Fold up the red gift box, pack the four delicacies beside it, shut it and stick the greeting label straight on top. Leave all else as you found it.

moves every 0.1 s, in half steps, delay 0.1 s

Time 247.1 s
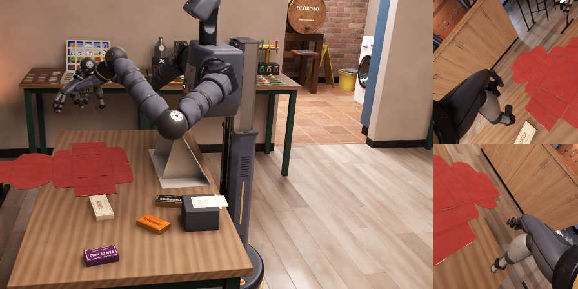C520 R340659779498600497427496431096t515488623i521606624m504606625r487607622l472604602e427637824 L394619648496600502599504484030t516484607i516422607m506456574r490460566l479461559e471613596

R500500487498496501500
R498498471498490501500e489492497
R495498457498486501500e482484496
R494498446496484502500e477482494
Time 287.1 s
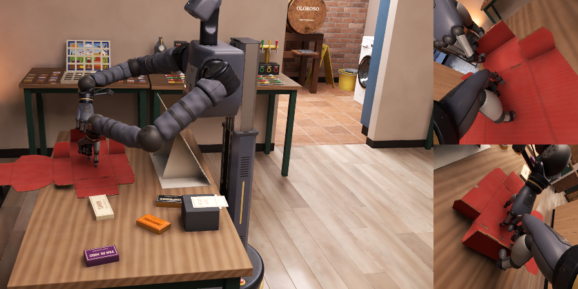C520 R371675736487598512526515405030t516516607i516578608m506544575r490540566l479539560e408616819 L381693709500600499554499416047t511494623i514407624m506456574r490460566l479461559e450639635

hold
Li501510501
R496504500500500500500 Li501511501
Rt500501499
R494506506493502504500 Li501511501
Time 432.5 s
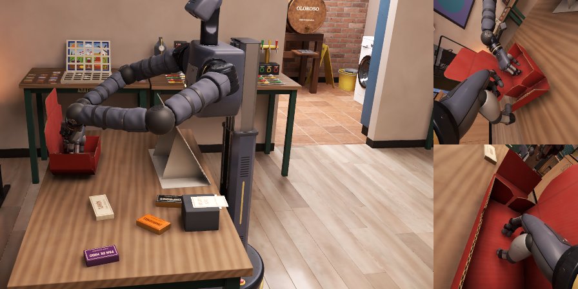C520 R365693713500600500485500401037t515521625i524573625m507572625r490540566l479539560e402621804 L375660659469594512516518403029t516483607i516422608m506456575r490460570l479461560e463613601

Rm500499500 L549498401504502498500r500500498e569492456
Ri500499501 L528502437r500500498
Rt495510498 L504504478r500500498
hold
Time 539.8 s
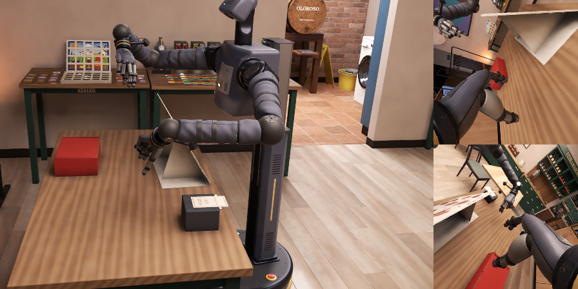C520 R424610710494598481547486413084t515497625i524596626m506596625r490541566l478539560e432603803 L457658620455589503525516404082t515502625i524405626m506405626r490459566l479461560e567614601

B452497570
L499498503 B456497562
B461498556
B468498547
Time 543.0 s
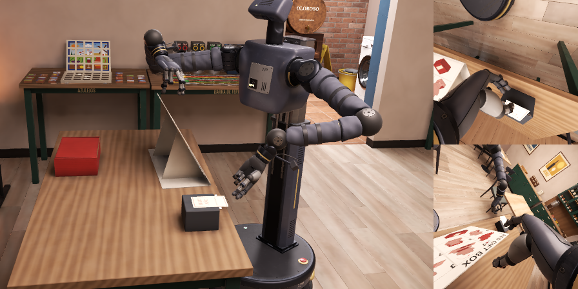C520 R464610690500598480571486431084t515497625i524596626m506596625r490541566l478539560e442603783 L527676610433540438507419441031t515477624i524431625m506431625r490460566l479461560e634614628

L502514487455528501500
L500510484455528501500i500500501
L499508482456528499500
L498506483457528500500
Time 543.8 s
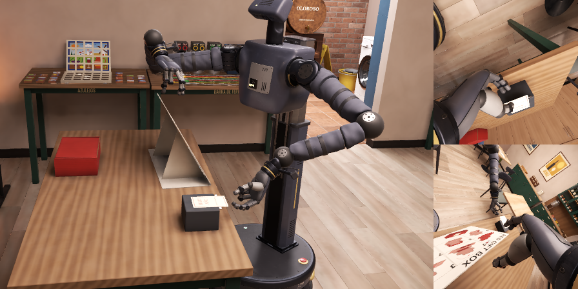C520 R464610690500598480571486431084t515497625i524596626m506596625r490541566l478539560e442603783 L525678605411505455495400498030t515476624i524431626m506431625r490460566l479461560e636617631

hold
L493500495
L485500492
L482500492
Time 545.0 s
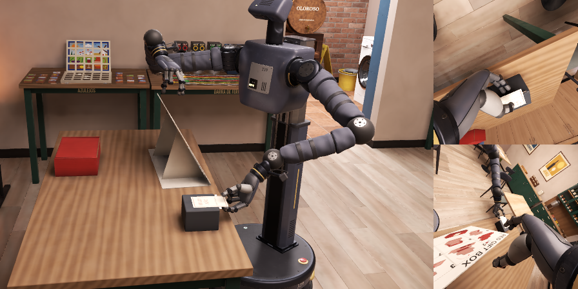C520 R464610690500598480571486431084t515497625i524596626m506596625r490541566l478539560e442603783 L515678600411505455495400498030t515476624i524431626m506431625r490460566l479461560e628622628

hold
hold
hold
L501498502
hold
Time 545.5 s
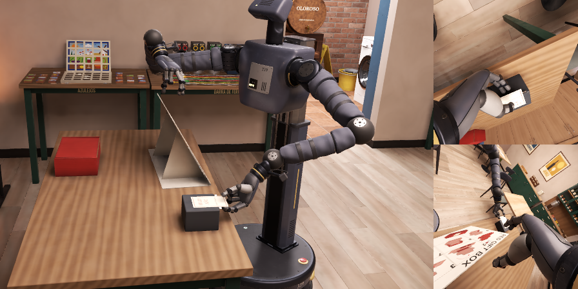C520 R464610690500598480571486431084t515497625i524596626m506596625r490541566l478539560e442603783 L515678600411505455495400498030t515476624i524431626m506431625r490460566l479461560e628622628

hold
hold
Lt500496500i500506500m500505500
hold
Lt500496500i500506500m500505500
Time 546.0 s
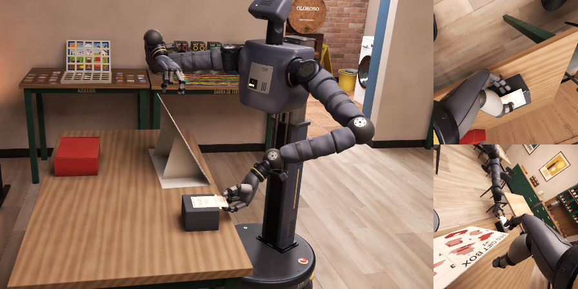C520 R464610690500598480571486431084t515497625i524596626m506596625r490541566l478539560e442603783 L515678600411505455495400498024t515473624i524435626m506434625r490460566l479461560e628622628

Lt500496500i500507500m500505500
Lt500496500i500506500m500505500
Lt500496500i500507499m500505500
Lt500496500i500507499m500505500
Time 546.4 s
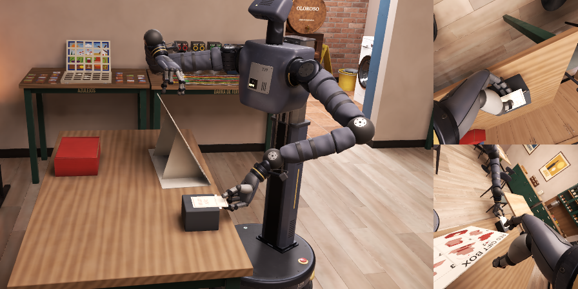C520 R464610690500598480571486431084t515497625i524596626m506596625r490541566l478539560e442603783 L515678600411505455495400498012t515468624i524443626m506440625r490460566l479461560e628622628

Lt500496500i500506500m500505500
Lt500496500i500505500m500505500
Lt500496500m500505500
Lt500496500m500505500
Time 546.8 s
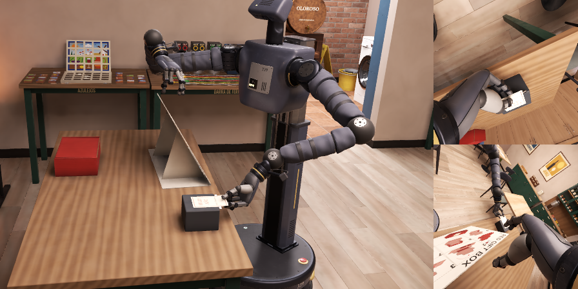C520 R464610690500598480571486431084t515497625i524596626m506596625r490541566l478539560e442603783 L515678600411505455495400498002t515464624i524449625m506446626r490460566l479461560e628622628

Lt500495500
Lt500499499m500501499
Lt500495498i499503499m500502498r500499498l500500498
L499496498500498496500i499504499r500500497
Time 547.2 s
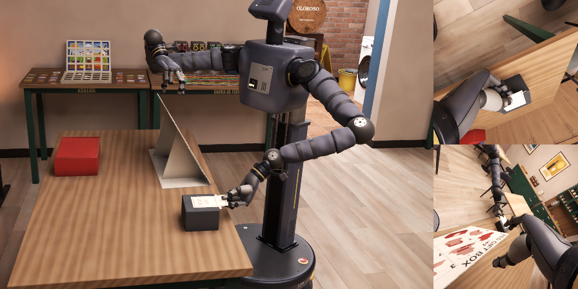C520 R464610690500598480571486431084t515497625i524596626m506596625r490541566l478539560e442603783 L515678600411505455495400498000t515462624i524449626m506448625r490460566l479461559e628622628

L497490499501498490500t500494498l500500497
L496484497501500486500r500500497
L496482497503500485500r500500497l501500498
L495480498504500482500l501499498
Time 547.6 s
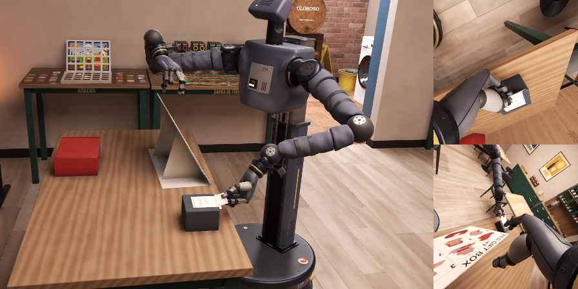C520 R464610690500598480571486431084t515497625i524596626m506596625r490541566l478539560e442603783 L515675600412514454486401496000t515462624i524450625m506449624r490460562l479461556e626619626

L495476498504500478500r500499498
L492470498505500475500
L492468498505500475500l500499499
L494464501503502480500
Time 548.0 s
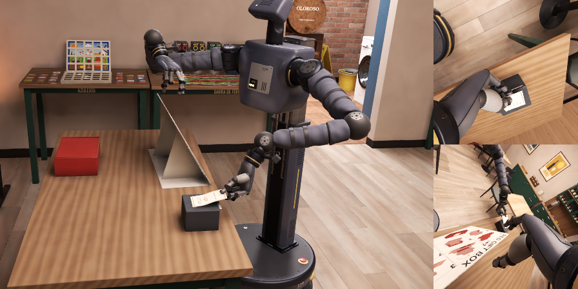C520 R464610690500598480571486431084t515497625i524596626m506596625r490541566l478539560e442603783 L514670599416531455469405493000t515462624i524450625m506449624r490459560l479460555e621615623

L496460500501500486500
L497456499501500490500
L498454501
L500464500500500500500
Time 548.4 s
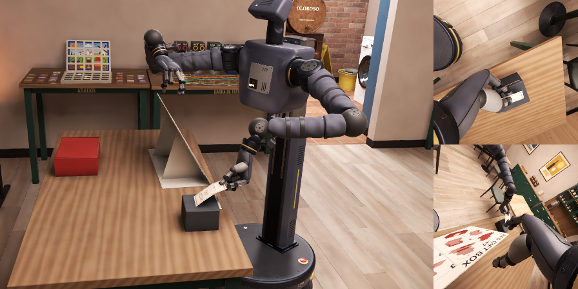C520 R464610690500598480571486431084t515497625i524596626m506596625r490541566l478539560e442603783 L513661600419538456461408492000t515462624i524450625m506449624r490459560l479459554e619612622

L500484500t501495499i499503499m500501500r500499499
hold
hold
hold
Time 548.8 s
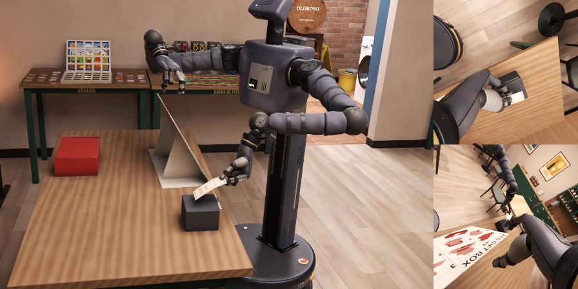C520 R464610690500598480571486431084t515497625i524596626m506596625r490541566l478539560e442603783 L513659599419537456462408492000t515462624i524450626m507448625r490458559l479459554e619611622

hold
L500498500
R500490500e500490500 L500490500e499484498
R500474500e500474500 L500474500e499468498
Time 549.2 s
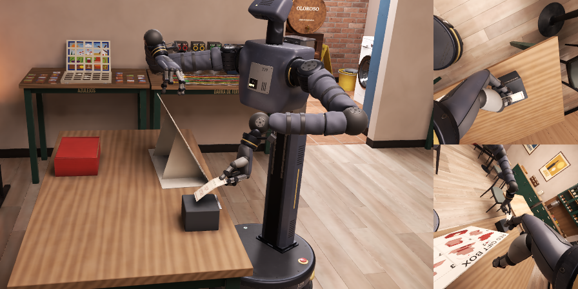C520 R464609690500598480571486431084t515497625i524596626m506596625r490541566l478539560e442603783 L513658599419537456462408492000t515462624i524450626m507448625r490458559l479459554e619610622

R501460502e500460500 L500460500e500460500
R501450502e499454498 L501450502e500454500
R501446502e498452496 L501446502e502454499
R500456500e499460498 L500456500e502460499
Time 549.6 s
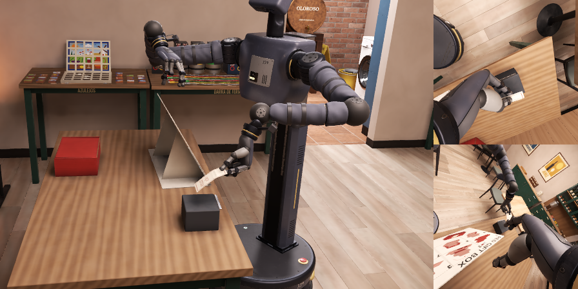C520 R464599690500598480571486431084t515497625i524596626m506596625r490541566l478539560e442593782 L513648600418537456462408492000t515462624i524450626m507448625r490458559l479459554e619601621

R500464500e500464500 L500466500e500464500
R500466500e500464500 L500466500e500464500
R500470500e501466502 L500468500e500466500
R500482500e502474504 L500480500e499472503
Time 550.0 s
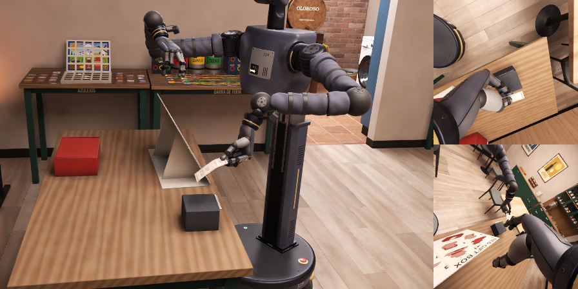C520 R464591690500598480571486431084t515497625i524596626m506596625r490541566l478539560e442585783 L513640599419537456462408492000t515462624i524450626m507448625r490458559l479459554e619593621

Le501488502
R500500500
hold
hold
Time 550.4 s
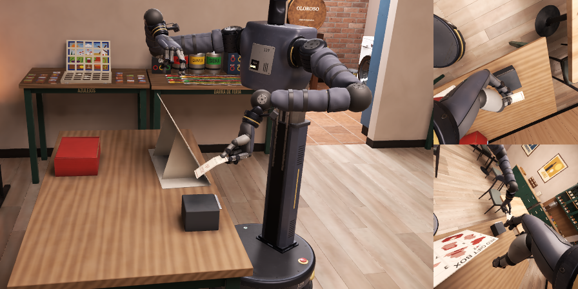C520 R464591690500598480571486431084t515497625i524596626m506596625r490541566l478539560e442584783 L513639599419537456462408492000t515462624i524450626m507448625r490458559l479459554e619591622

hold
B503500496
B510500487
B521500473
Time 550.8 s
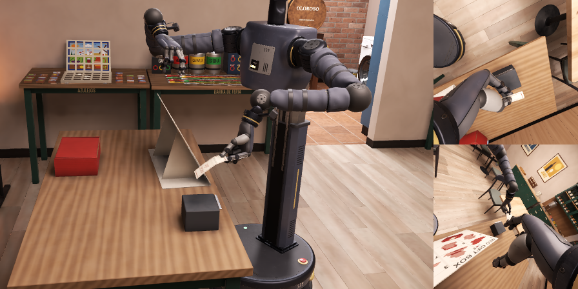C520 R463590691499598480570486430084t515497625i524596626m506596625r490541566l478539560e441584784 L510639600418537457462408493000t515462624i524450626m507448625r490458559l479459554e615591620

Lt502495498m499502499 B531499460
R487504498 L489504497 B539498449
R489504501 L491504500 B546498440
L495500503 B552497434
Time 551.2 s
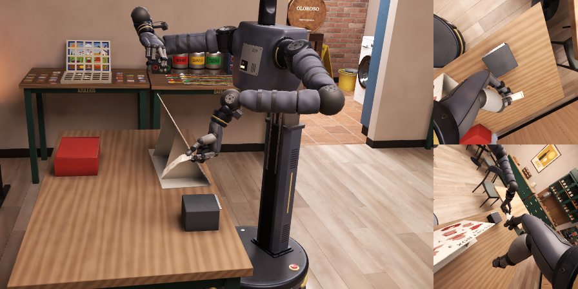C520 R440590698496598481559486420084t515497625i524596626m506596625r490541566l478539560e434584793 L474639601412537470461408499000t515462624i524450626m506448625r490458559l479459554e582591605

B556496428
R499500503 B558496426
B557496428
B555496430
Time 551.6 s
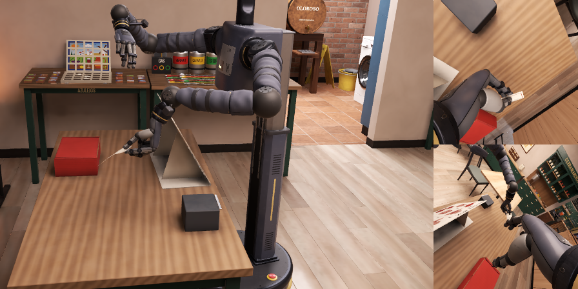C520 R411591715492598482539486409084t515497625i524596626m506596625r490541566l478539560e426584810 L421640613408538490462408507000t515462624i524450626m506448625r490458559l479459554e528591593

B551497434
B546497443
R504498500 B538498451
B529498463
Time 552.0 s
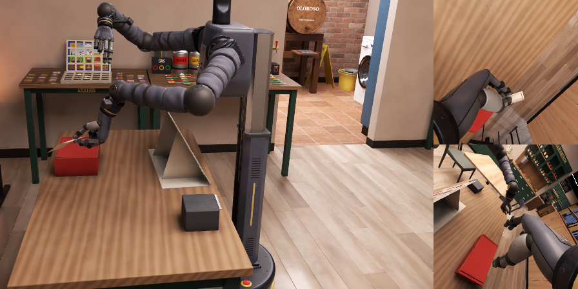C520 R390591734489598484522486403084t515497625i524596626m506596625r490541566l478539560e423584824 L382640631408538507464408514000t515462624i524450626m506448625r490458559l479459554e483591592

L506496499 B520499476
R508496498 L508496498 B510499489
R507496496 L509496495
hold
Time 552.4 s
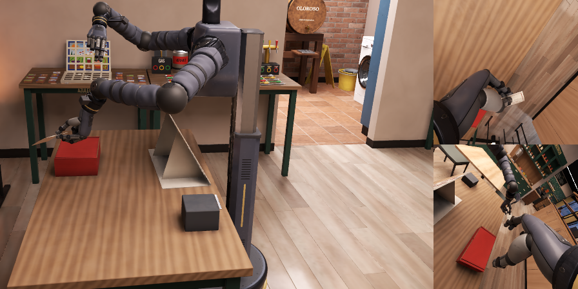C520 R385591739489598484518486403084t515497625i524596626m506596625r490541566l478539560e421584827 L373640636408538511464408516000t515462624i524450625m506448625r490458559l479459554e472591593

hold
hold
L496502502
hold
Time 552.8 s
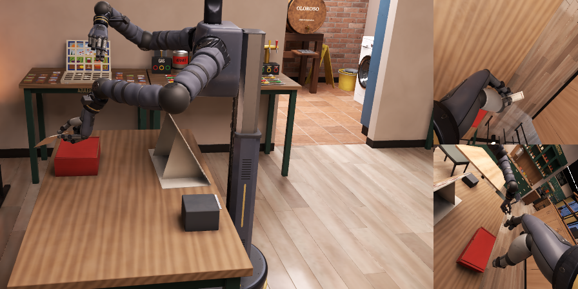C520 R385591739488598484518486403084t515497625i524596626m506596625r490541566l478539560e422584827 L373639636408537511464408516000t515462624i524450625m506448625r490458559l479459554e472591593

hold
hold
Lt501496499m500501500
R498502501m500498500 L499500503 B500500500
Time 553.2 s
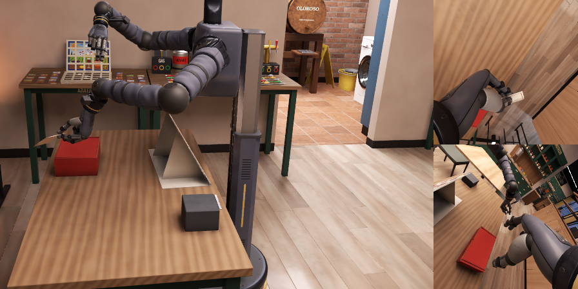C520 R386590739488598484518486403084t515497625i524596626m506596625r490541566l478539560e422584827 L373639636408537511465408516000t515462624i524450625m506448625r490458559l479459554e472591593

R486534499502502499500t500509500i499492500m500490500 L499510537503490496500
R469578494505504497500t500510500i499490500m500488500 L499522582505476493500
R459604492506504494500t500510499i500490499m500488500 L499530612507466492500
R454610495506504494500t500509499i500491499m500488500 L503532619506464494500
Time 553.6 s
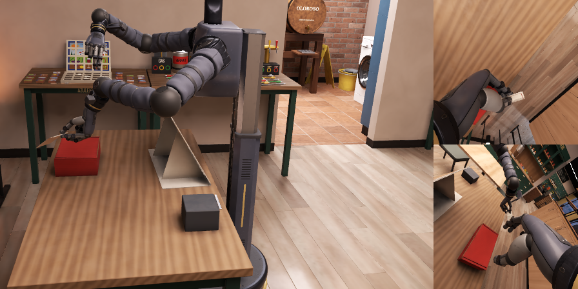C520 R380605738490599488515489402063t515507625i524586626m506584625r490541566l478539560e422590825 L373644651409541499459409507000t515462624i524451625m506448625r490458559l479459554e460598601

R456610494506504494500t500510500i500489500m500488500 L508530616505464497500
R459608492507504496500t500511500i500488500m500488500e496532475 L512528611504466500500
R460608490507506496500t500511500i500488500m500488500e494530472 L511526610504470503500
R457608491507506496500t500510500i500488500m500495500e493532465 L510526611504472503500
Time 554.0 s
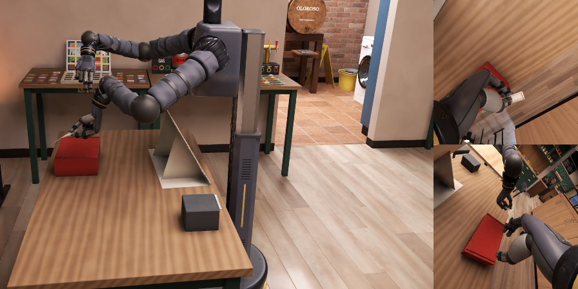C520 R371629736494600493512493401037t515519624i524572625m506569625r490541566l478539560e421598819 L375650675412542477458409493000t515462624i524451625m506448625r490458559l479459554e444610620

R456608494506504494500t500510500i500495500m500495500 L508528612501474502500
R458606493506504494500t500503500i500496500 L504528614499476503500
R459606492507506496500t500504500i500498500 L505530615499480503500
R459604492507506496500t501504499i500496499m500497499 L506530613499482503500
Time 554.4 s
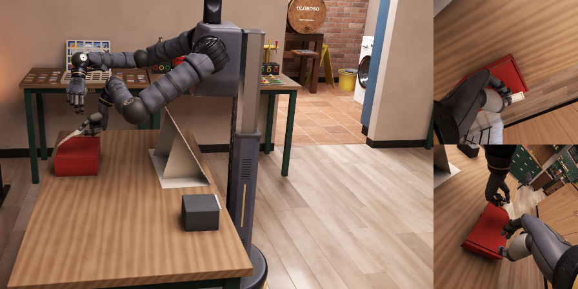C520 R362653735499600498508498400023t515527624i524565625m506565625r490541566l478539560e419605808 L377656699417540462462409486000t515462624i524451625m506448625r490458559l479459554e435617646

R472572495t500501500i500499500m500499500 L506522579498488501500
R489528497t500505499i500497499m500498499 L502510533
Rt500499500i500501500m500501500
R503496496t500500501
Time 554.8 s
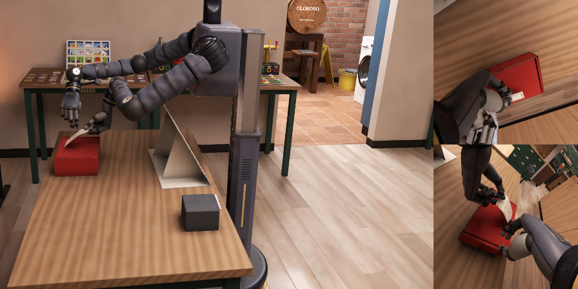C520 R358662735500600499506499400017t515531624i524562625m506563625r490541566l478539560e418608802 L377659709419540456463408485000t515462624i524451625m506448625r490458559l479459554e433619657

Rt500499501i500502501
hold
hold
R498500501
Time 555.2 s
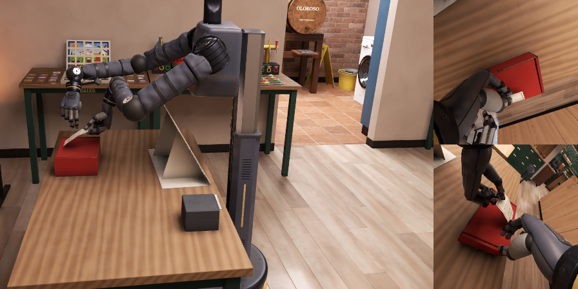C520 R358662734500600500506500400020t515529625i524565626m506564625r490541566l478539560e418608802 L377659709419540457463408485000t515462624i524451625m506448625r490458559l479459554e433619657

hold
R500498500
L498500501
L498500501
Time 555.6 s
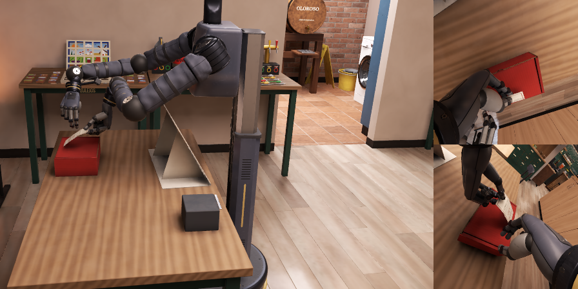C520 R358662735500600500506500400020t515530625i524564626m506564625r490541566l478539560e418608802 L377659709419540457463408485000t515462624i524451625m506448625r490458559l479459554e433619657

R500498491
R496496468502502499500 L498504501503502501500
R493494445 L498508501
R492494434500502500500 L496510500503502501500
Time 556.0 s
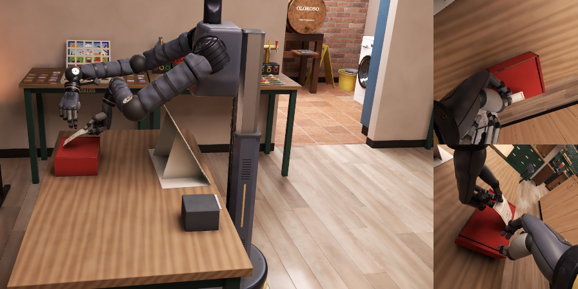C520 R357661728500600500506500400020t515530625i524564626m506564625r490541566l478539560e416607797 L377660709419540458463408484000t515462624i524451625m506448625r490458559l479459554e433619657

R495498432e487490450 L496512500
R503504430 L498518501502500499500
R509508429 L501522502
R512514439 L505524502501500497500
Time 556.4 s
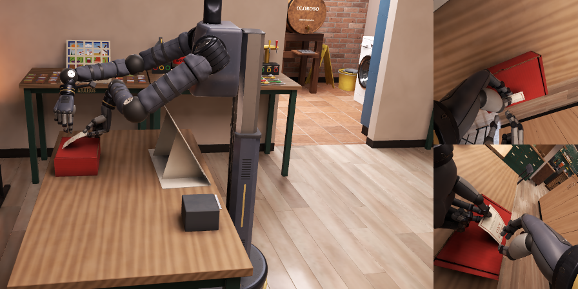C520 R357662713500600500505500400020t515530625i524564626m506564625r490541566l478539560e414606785 L376664710419541459463409483000t515462624i524451625m506448625r490458559l479459554e434621657

R509516454 L510522501502500495500
R505516472 L510518501503500489500
R502514487 L508516502504500486500
R501514497 L505514502503500485500
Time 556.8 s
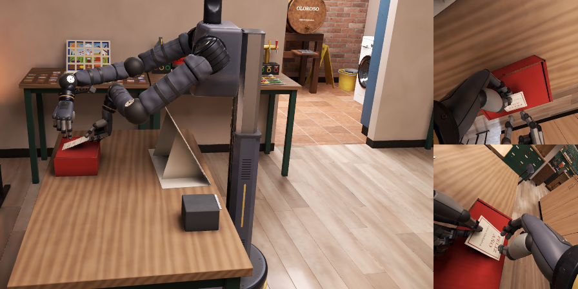C520 R359666706500600500505500400020t515530625i524564626m506564625r490541566l478539560e414607779 L378669710422547460457412481000t515462624i524451625m506448625r490458559l479459554e435622657

R499514498 L503512501501500486500
R499514498
R500516500
R500520500
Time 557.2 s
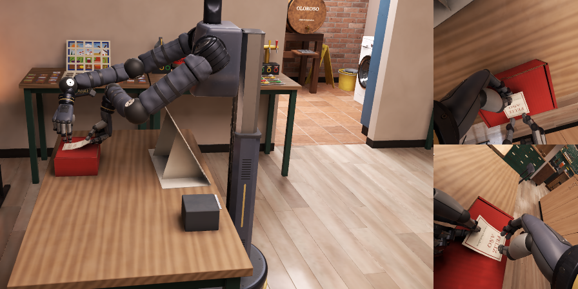C520 R359669706500600500505500400020t515530625i524564626m506564625r490541566l478539560e415608778 L379671710425552460451415481000t515462624i524451625m506448625r490458559l479459554e435622658

R501524502
R501526502 L497500499
R500524500 L496500500
R501520497
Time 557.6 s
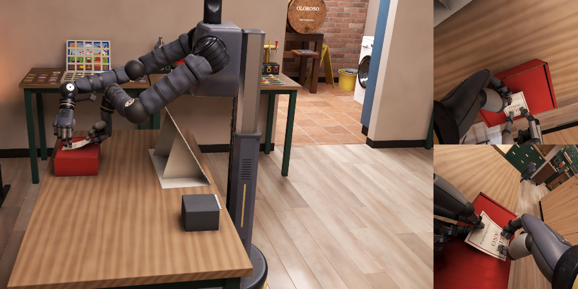C520 R358674706500600500505500400020t515529625i524564626m506564625r490541566l478539560e416610775 L378671710425552460451415481000t515462624i524451625m506448625r490458559l479459554e435622658

R500518500
R501518502
Rt499502499
hold
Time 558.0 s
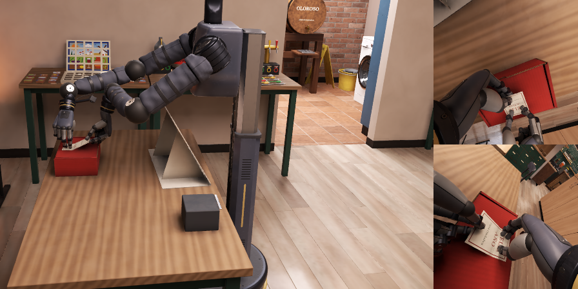C520 R358674705500600500505500400021t515528625i524564626m506564625r490541566l478539560e416610774 L378670710425552460451415481000t515462624i524451625m506448626r490458559l479459554e435622658

hold
L497500499
Rt499503500 Lt500496499m500502499
Rt499504500m500501501
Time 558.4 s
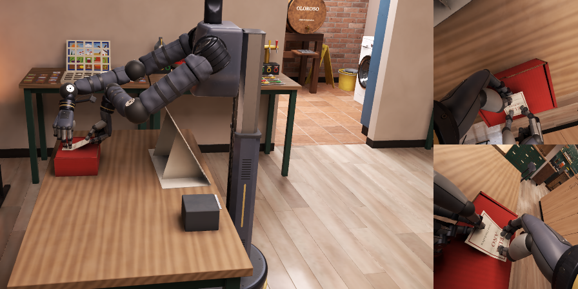C520 R358674705500600500505500400022t515528624i524564625m506564625r490541566l478539560e416610774 L378670710425552460451415481000t515462624i524451625m506448625r490458559l479459554e435622658

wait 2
Rt499504499
hold
Rt499505499 L497502499
Ri500500499
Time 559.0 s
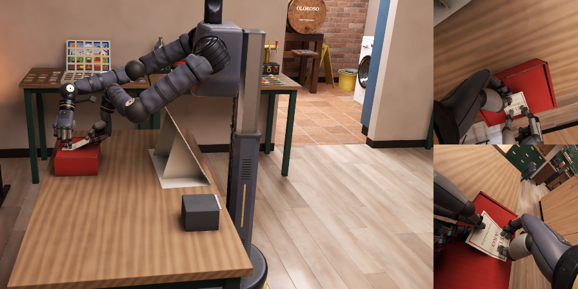C520 R358674705500600500505500400021t515528624i524564626m506564625r490541566l478539560e416610774 L378670710425552460451415481000t515462624i524451625m506448625r490458559l479459554e435622658

hold
hold
Rt499506499
Ri500500501 Lt500498500i500501500m500501500
Lt500501500i500499500m500499500
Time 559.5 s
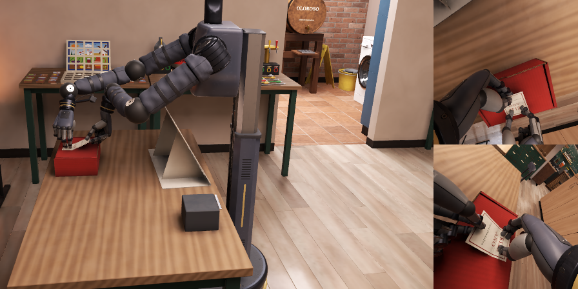C520 R358674706500600500505500400021t515528624i524564625m506564625r490541566l478539560e416610774 L378670710425552460451415481000t515462624i524451625m506448625r490458559l479459554e435622658

Lt500502500i500498500m500498500
Rt499505499 Lt500503500i500495501m500497500
Rm501501501 Lt500504500i501494501m500495500
Lt500507500i501487500m500491500r500500502l500500502
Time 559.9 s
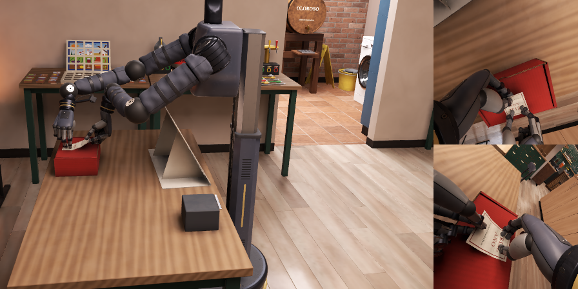C520 R358674705500600500505500400019t515530624i524564625m506564625r490541566l478539560e416610774 L378670710425552460451415481002t515465624i523451625m506446626r490458559l479459554e435622658

Lt500505500i502482500m500492500r500502503
Lt500501500i501482498r500502504
Rt499502500m500502501 Lt500499500i500490497r500502503l500500502
Ri500501500 Li499500500r500500502
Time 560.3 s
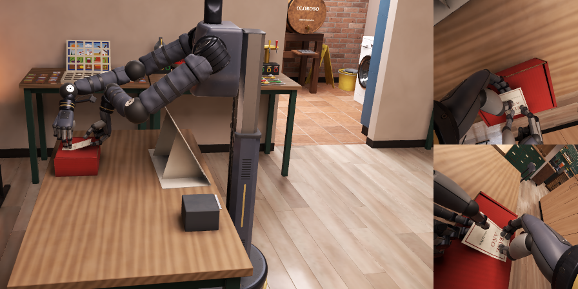C520 R358674705500600499505499400018t515531624i524564625m507563625r490541566l478539560e416610774 L378670710425552460451415481020t515470624i524433625m506438626r490460563l478459556e435622658

L507502501i499505501r500500502l500500502
Rt499501500 L514502501l500501501
Rt499500500m500502501 L522500504m501500499r500500502
L528498505m501499499l501502502
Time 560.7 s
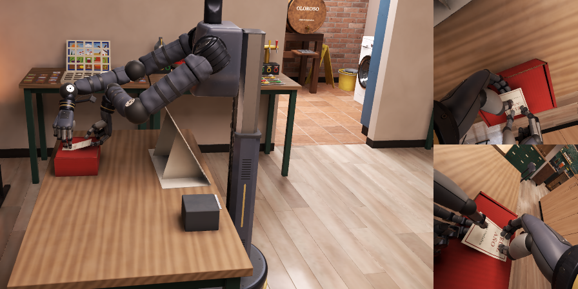C520 R358674705500600499505499400018t515532624i524564625m507564625r490541566l478539560e416610774 L380670710425552460451415481017t515469624i523436625m506438625r490460565l478460558e436622658

Rt500499500 L526500502l500501501
Rm500503501 L524500503l500500501
Rt500499500i500501500 L515500503
Rt500498500 L504500500m499500501
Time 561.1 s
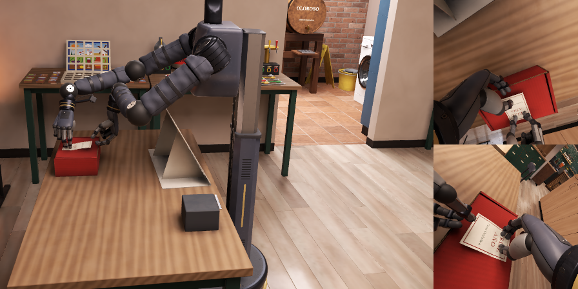C520 R358674705500600499505499400018t515531624i524564625m507564625r490541566l478539560e416610774 L386670711425552460451415481017t515469624i523437625m507437625r490460566l478461559e437624657

Rt500498501m499503502 Ll501500500
hold
Rt500497501 Lt500502500i501499500m500498500
R500504504t501497501 L502496495t500510500i501490500m500490500
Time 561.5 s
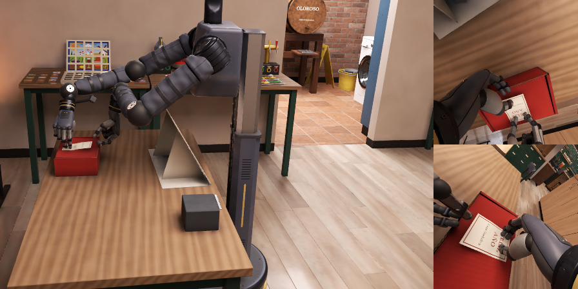C520 R359674705500600499505499400018t514531624i524565625m506564625r490541566l478539560e416610774 L387670711425552460451415481017t515469624i523437625m506437626r490460566l479460559e437624657

R500486504m500504502 L510488485t500511500i500489500m500489500
R523478506i500499500m501503501e498502547 L528470464
R557482505t500501500m501500499e508512573 L549450444
R558500507m501498499 L553446442
